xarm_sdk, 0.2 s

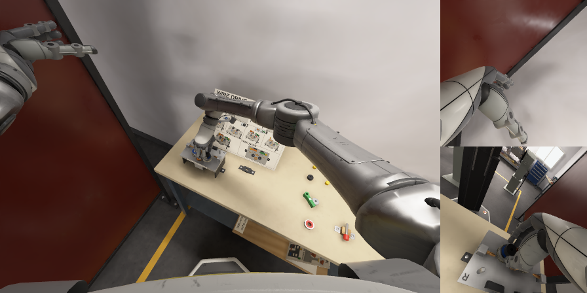R 611 34 128, 0 1 -100, -81 58 0, 29, tips 15 28 135, 26 73 135, 7 73 135, -11 44 71. L 553 292 634, 83 -55 -10, -56 -83 -7, 104, tips 9 10 133, 25 -112 135, 6 -113 135, -11 -113 131. Base. Camera 132 0 781, 62 -4 -79, -5 -100 0
right.set_servo_cartesian([611.0, 34.4, 127.5, 179.9, 0.5, -125.7])
right.set_gripper_position(237)
right.move_thumb(14.8, 27.8, 134.5)
right.move_index(26.0, 72.8, 135.4)
right.move_middle(7.0, 73.0, 135.4)
right.move_ring(-10.7, 43.6, 71.2)
left.set_servo_cartesian([552.5, 292.3, 634.0, -146.0, -83.1, -68.0])
left.set_gripper_position(850)
left.move_thumb(8.8, 9.9, 133.1)
left.move_index(24.9, -112.5, 134.9)
left.move_middle(6.5, -112.5, 135.3)
left.move_ring(-11.4, -113.3, 131.3)
base.move(0.0, 0.0, 0.0)

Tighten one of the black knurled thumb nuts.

right.set_servo_cartesian([610.0, 34.6, 128.6, 180.0, -0.1, -124.0])
right.set_gripper_position(235)
right.move_thumb(14.9, 27.8, 134.5)
right.move_middle(7.0, 72.6, 135.0)
right.move_ring(-10.7, 43.6, 71.3)
left.set_servo_cartesian([551.7, 291.7, 634.4, -145.5, -83.0, -68.6])
base.move(0.0, 0.1, 0.0)
